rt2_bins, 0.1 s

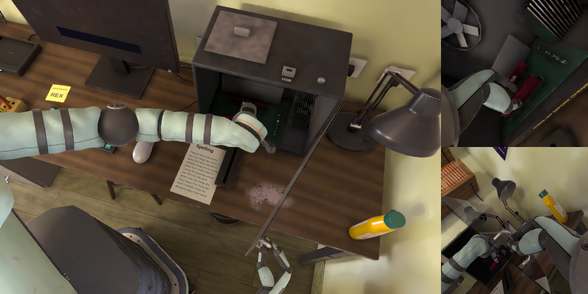R 418 -263 175, 47 88 3, 88 -47 -1, 0, tips 13 41 102, 18 43 106, 4 35 102. L 667 -5 52, 3 25 -97, -87 -47 -15, 6, tips 9 -31 103, 17 -50 106, 0 -51 106. Camera 304 -248 789, 31 29 -90, 68 -74 0

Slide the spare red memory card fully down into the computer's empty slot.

0 128 128 128 128 128 128 255 128 128 128 128 128 128 128 128 128 128 128 132 128 128 128 184 129 129 128 128 128 128 129 128 128
